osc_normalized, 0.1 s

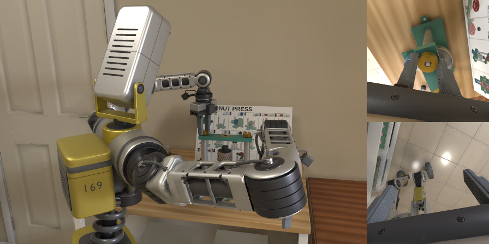R 330 -270 214, 0 0 -100, -7 -100 0, 110. L 464 317 234, -1 0 -100, 95 32 -1, 30. Base. Camera -223 -931 720, 41 86 -30, 90 -44 -3

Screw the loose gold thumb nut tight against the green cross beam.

[0.000, 0.000, 0.000, 0.000, 0.000, 0.000, -1.00, 0.000, 0.000, 0.000, -0.001, 0.000, -0.328, 0.62, 0.000, 0.000, 0.000]
